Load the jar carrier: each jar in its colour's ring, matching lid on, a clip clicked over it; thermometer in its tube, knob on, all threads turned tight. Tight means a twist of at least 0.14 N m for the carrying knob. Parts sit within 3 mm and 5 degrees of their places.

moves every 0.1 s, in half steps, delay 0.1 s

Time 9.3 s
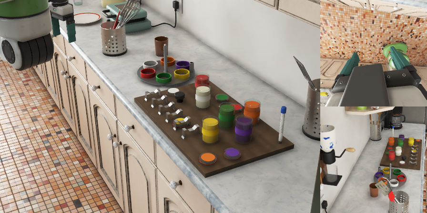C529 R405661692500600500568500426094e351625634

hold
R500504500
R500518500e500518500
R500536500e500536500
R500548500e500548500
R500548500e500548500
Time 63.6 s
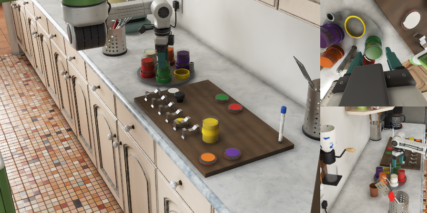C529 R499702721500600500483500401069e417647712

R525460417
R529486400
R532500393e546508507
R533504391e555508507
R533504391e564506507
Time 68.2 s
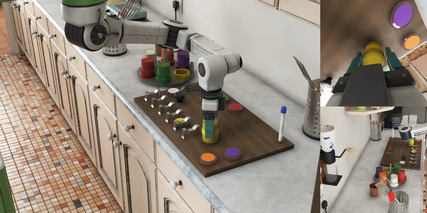C529 R535713600500600500483500401069e508656678

hold
hold
R500498500500500500460
R500498500500500500490
R500498500500500500490
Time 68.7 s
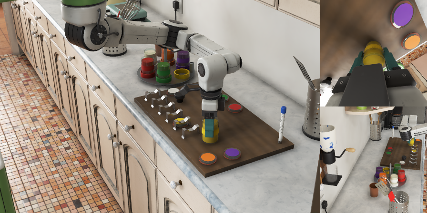C529 R535713600500600500483500401057e508656678

R499486502500500500490
R500464504500498500500e505476504
R497440519500494500500e498462517
R493424541500488500500e483458534
R490430566500482500500e463464553
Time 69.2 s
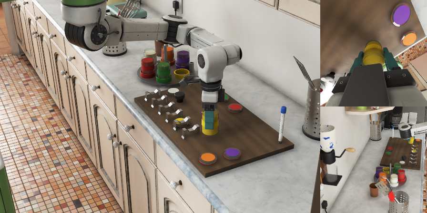C529 R535705603500600500486500401057e508651680

R487452590500478500500e442474565
R486476602500478500500e423490571
R486492607500478500500e417494566
R486502607502476501500
R484506606502476501500
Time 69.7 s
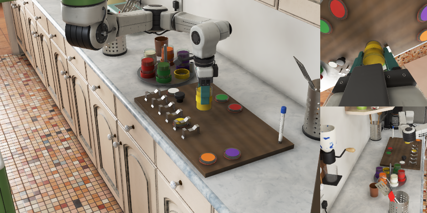C529 R532696628500600500506500400057e492646697

R484506606500476500500
R486508607500476500500e406502543
R486508607500476500500e409496536
R486506607502476501500e414496529
R486506607502476501500e420498523
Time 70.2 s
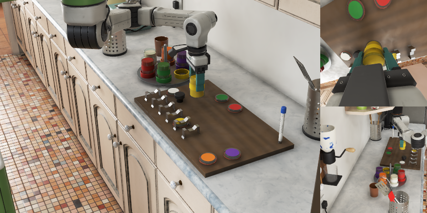C529 R528699657500600500528500404057e467647709

R486506607500474500500e425498517
R484506606500474500500e432500511
R484506606500476500500e438500508
R484508606502476501500e448496506
R485508608502476501500e454496504
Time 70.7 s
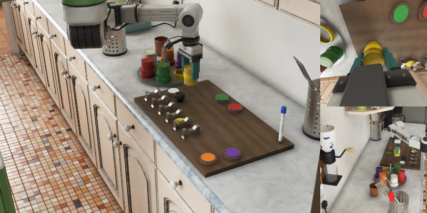C529 R524701685500600499549500413057e448647714

R486506607500476500500e461494503
R486506607501478498500
R484508606503478499500
R485510604502480501500
R487510594500482500500
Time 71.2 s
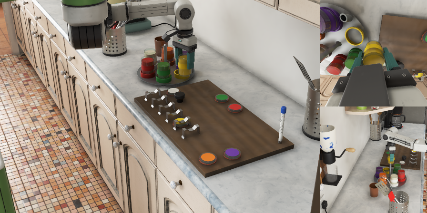C529 R520704714500600500566500425057e438646714

R490510580500484500500e496496500
R492508556501490498500e499492502
R496506531503496499500e502498501
R498504513502498501500e500500500
hold
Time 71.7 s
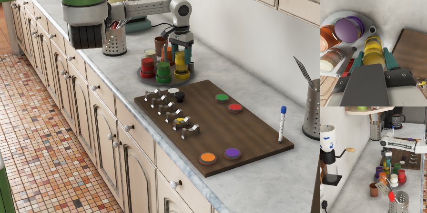C529 R518707730500600500574500432057e437646714

R500498500
hold
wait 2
R499510497
R500524496499500497500
R499530497
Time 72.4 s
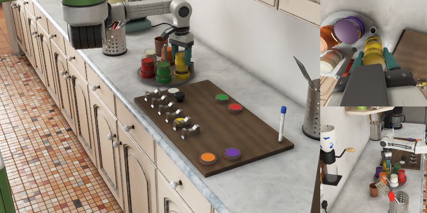C529 R518709730500600500574500432057e437647714

R500528500
R500522500
R501514498
hold
hold
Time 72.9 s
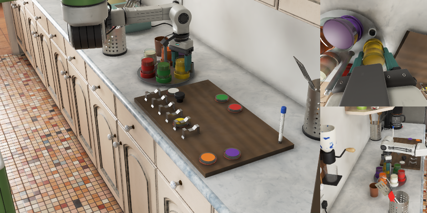C529 R518715730501600500574499432057e437651713

R500502500500500500513
hold
hold
hold
hold
hold
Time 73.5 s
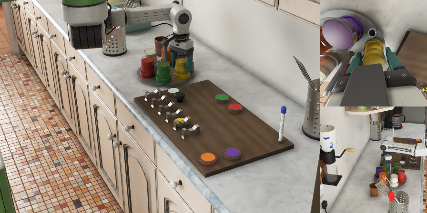C529 R518715730500600500574500432070e437651713

R498496499
R498478499
R499454497500498500500
R498428490500492500500e494460508
R495416478500486500500
R488430452500482500500
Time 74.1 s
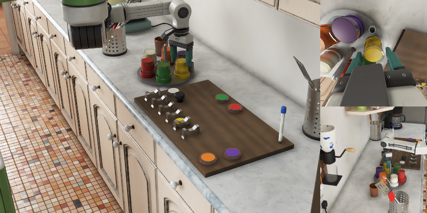C529 R518706729501600500575499434070e436647714

R482460427499482502500
R480494413499480502500
R479520407499480502500e480522495
R477534406500480500500e486526493
R479536407500478500500e488532492
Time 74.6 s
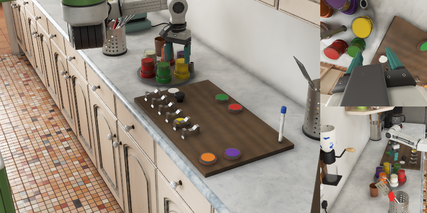C529 R514699710500600500586500448070e431646714

R480544413500480500500e494538490
R482548422497482501500e496540489
R486550442497486501500
R491546464500490500500
R497534483500494500500
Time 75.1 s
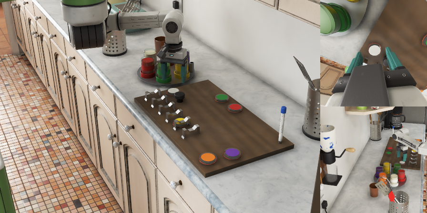C529 R508710689500600500593500464070e429655712

R499518493
R500508500
hold
R500500500
hold
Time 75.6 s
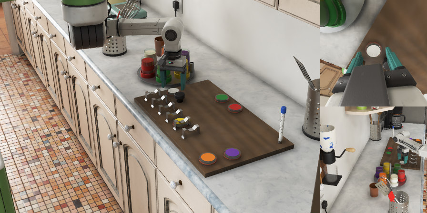C529 R508716687500600500594500466070e429659710

hold
R498512499
R498524499
R498524499
R500514500
R500506500
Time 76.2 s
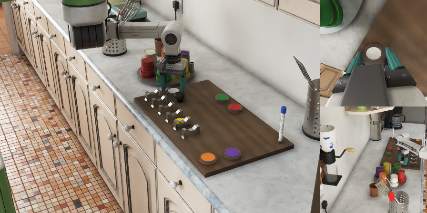C529 R508720687500600500594500466070e428661710

R500502500
hold
hold
R500500500500498500460
R500500500500498500460
R500500500500500500460
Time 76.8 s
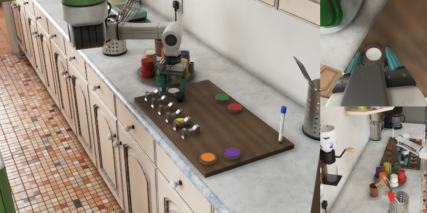C529 R508720687500600500594500467070e428662709

hold
R499498497500500500460
R499498497500500500460
R500498500501500498490
R500500500500500500490
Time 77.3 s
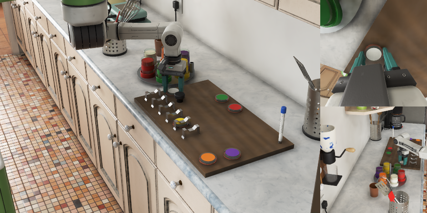C529 R508720687500600500594500467054e428662709

R499486502500500500490
R499464502e500476509
R494440513500502500500e494462513
R490422531e487452514
R482418551500502500500e472450511
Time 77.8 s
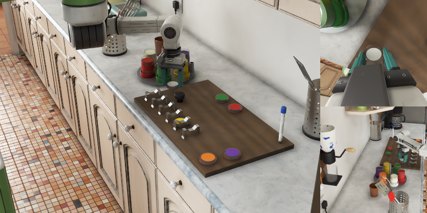C529 R507711689500600500594500466054e428657711

R476428568500504500500e465450507
R471442582
R469454592500504500500
R467464595
R467472595500504500500e470474497
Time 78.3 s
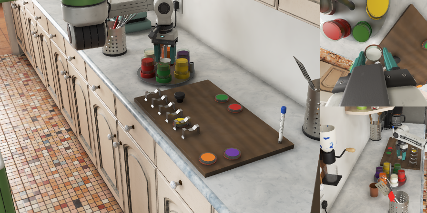C529 R500695709500600500593500463054e419646712

R466474597e479470498
R468474598502504501500e485476499
R468478598e487486498
R466482597500504500500e494492499
R466494597
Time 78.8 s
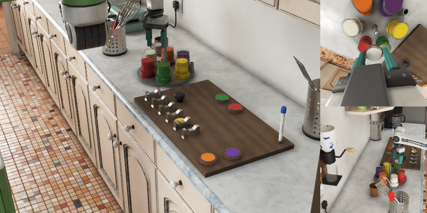C529 R492689735500600499592500460054e413640712

R467510595503504499500
R473528578
R484544550502502501500
R492546525
R498532508
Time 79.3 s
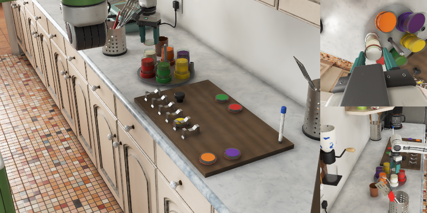C529 R485695755500600499590500457054e414642712

R499516502
hold
hold
hold
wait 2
R499512497e498502499
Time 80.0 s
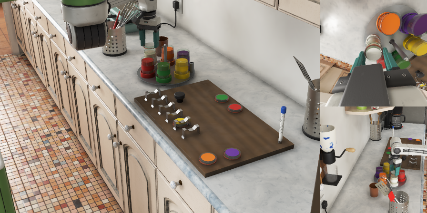C529 R485698756500600500590500457054e415644712

R500524496e496504498
R502522496e499510497
R501514498e501510498
Re500502500
hold
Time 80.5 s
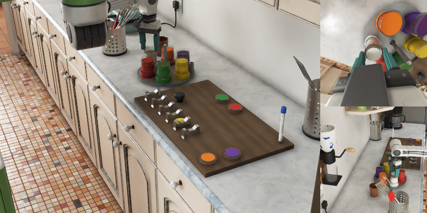C529 R485702755500600500590500457054e415645711

R500500500
hold
R500500500500500500515
hold
hold
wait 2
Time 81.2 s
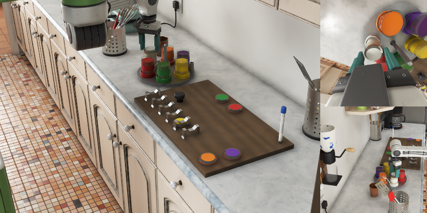C529 R485703755500600500591500457065e415645711

hold
R500496500
R501476498
R503452495
R512428484
R527420468e513478506
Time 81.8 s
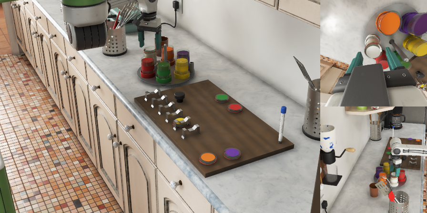C529 R485698755500600500590500457069e415643712

R544438446e520496505
R558468428e524504505
R565496421e532504507
R566514419e537506507
R566526419e538514505
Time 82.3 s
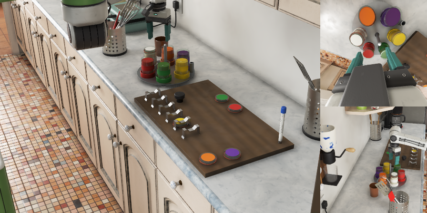C529 R497686740500600500591500458069e420641713

R565530421e545520504
R565532423e547520503
R565532421
R564530420
R564530420
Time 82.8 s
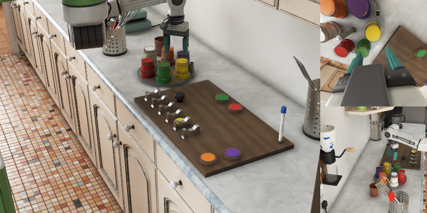C529 R515693719500600500591500458069e433645714

R565530423e563520495
R565532423e566520492
R565530423e570518490
R564530420e571520486
R565530421e574522481
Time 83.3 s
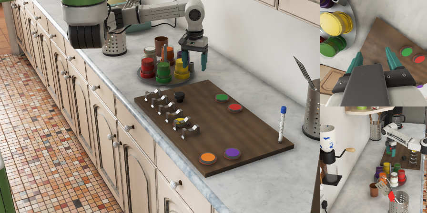C529 R532702698500600500590500457069e451651712

R565532423e576520477
R563532422e573520473
R559532424e570520470
R551530436e561514472
R541528453
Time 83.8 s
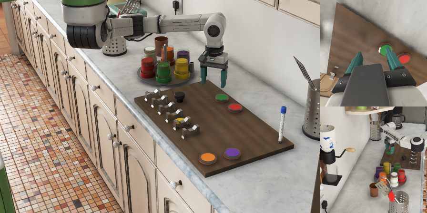C529 R548711677499600500591501457069e471657705

R525520472
R512512486
R503506495
hold
hold
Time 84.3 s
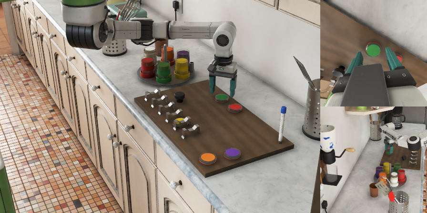C529 R554716669500600500591500457069e478659701

hold
hold
R499512502
R499524502
R499524502
R500514500499500497500
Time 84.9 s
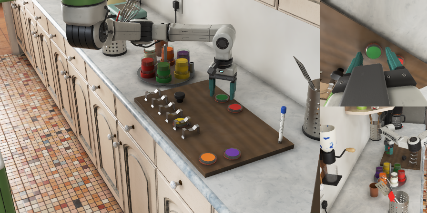C529 R554719670500600500590500457069e478660701

R500506500
R500502500500500500500
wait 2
R500498500500500500460
R500498500500500500460
R500498500500500500460
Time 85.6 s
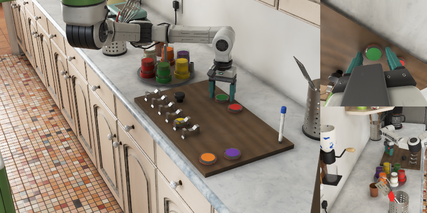C529 R554720670500600500590500457069e477662701

hold
R498500499500500500460
R498500499500500500460
R500500500500500500490
R500500500500500500490
R499496502500500500490
R492482507500502500500
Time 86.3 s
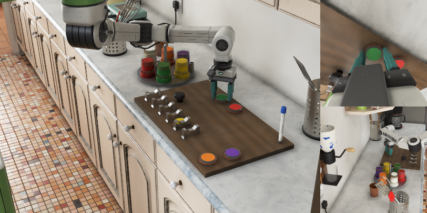C529 R554720670500600500590500457054e477662701

R480464517500506500500
R460456536500516500500e459472529
R441458553500528500500e438468536
R433464561500534500500e425472535
R435468560500534500500
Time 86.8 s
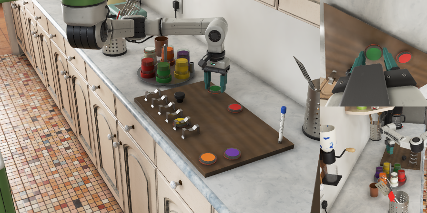C529 R546712677501600500585499447054e469657707

R436472558502534501500
R436476558502536501500
R437476556499536502500
R439476557499534502500e431474513
R439476557502534501500e430472510
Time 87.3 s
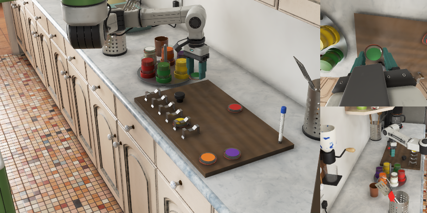C529 R529705693501600500563499423054e449652713

R439476557502534501500e432476507
R439476557500536500500e434476503
R436478558499536502500
R433480561502534501500
R434482561502532501500
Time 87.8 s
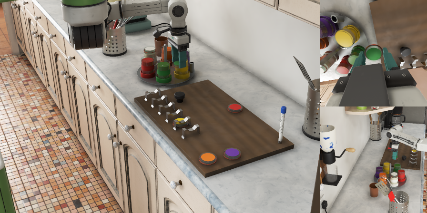C529 R513699708500600500535500406054e430645714

R442488554500528500500
R452498543500522500500
R470506525500514500500
R488508512
R498506504
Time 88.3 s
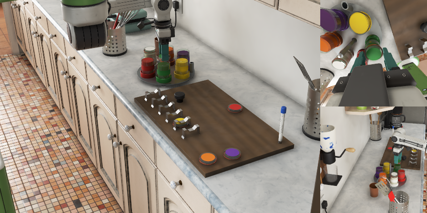C529 R499697721501600500513500401054e417644712

R499502502
hold
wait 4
R501498498
hold
hold
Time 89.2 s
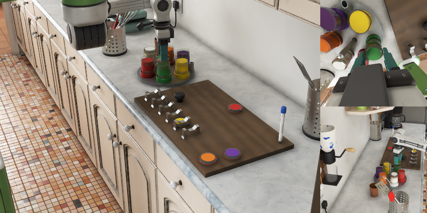C529 R499698722500600500513500401054e417644712

R500498500
hold
R500500500
R500512500
R500522500501500503500e504506500
R500522500e500502500
R500514500
hold
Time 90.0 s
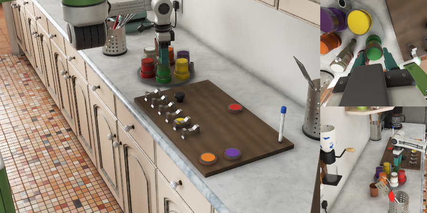C529 R499702722499600500513500401054e417645712

R500502500
hold
hold
R500500500500500500515
hold
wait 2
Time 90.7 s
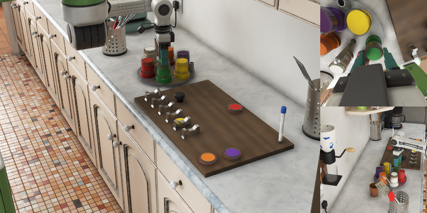C529 R499702722499600500513500401059e417645712

hold
hold
R502488496
R505468494
R520460477
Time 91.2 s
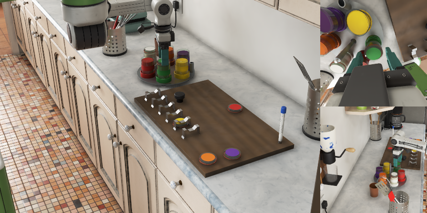C529 R499701721499600500513500401069e417645712

R544472450
R564492429e561496512
R571508423e571504510
R571516423e575514506
R570520421e577516502
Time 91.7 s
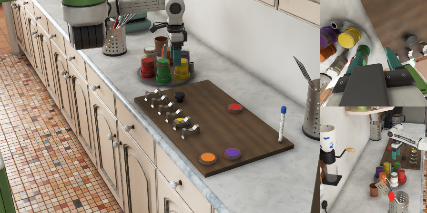C529 R513697706499600500513500401069e429643714

R569522422e581516497
R571520423e583516494
R571520423e586518489
R569520422501500498500e586516484
R569520422e586514480
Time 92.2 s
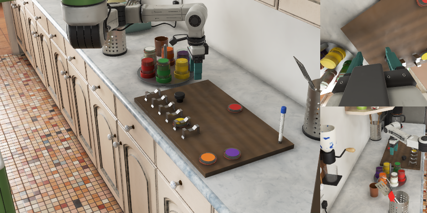C529 R532703685499600500513500401069e452647713

R569520422e588514474
R571522423e589516468
R571522423e586512464
R569520422e585510459
R568520424e580510455
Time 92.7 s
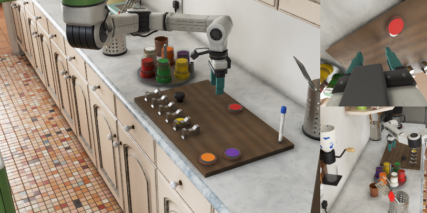C529 R550709665499600501513501401069e476651705

R562522432e571510455
R550522444e555512460
R535520461e536510471
R519514480
R505508494
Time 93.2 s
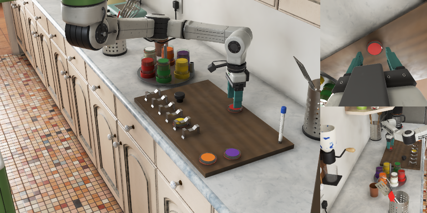C529 R563715650499600501513501401069e493653694

R501504498
R501500498498500499500
hold
hold
hold
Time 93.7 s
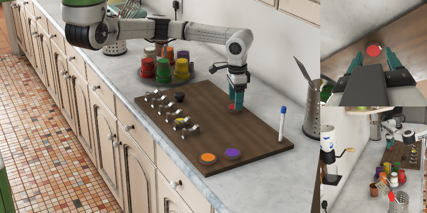C529 R564715649500600500513500401069e494654693

R500514500
R499526502
R500526500
R500514500
R500506500
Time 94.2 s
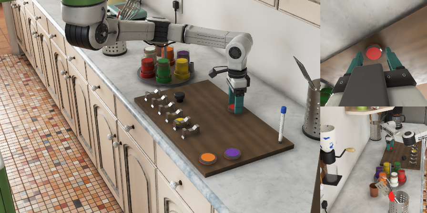C529 R564720649500600500513500401069e494657693

hold
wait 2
R498500499500500500460
R498500499500500500460
R500500500500500500460
R500498500500500500460
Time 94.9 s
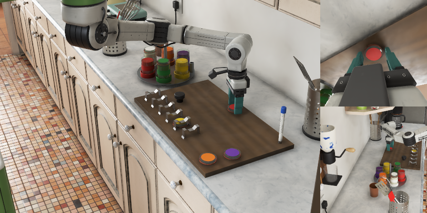C529 R564721649500600500513500401062e493657692

R500498500501500498460
R500498500501500498490
R496490505500502500490
R488472512500502500490
R471460528500508500500
